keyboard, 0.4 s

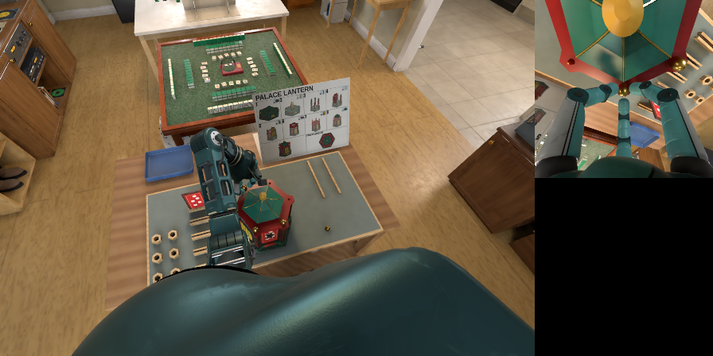R -78 689 417, 0 100 0, -96 0 -27, 20, tips 0 -18 152, 16 9 152, -15 9 152. Base. Head -37 57. Camera 893, 0 84 54, 100 0 0

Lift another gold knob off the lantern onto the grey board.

> f11
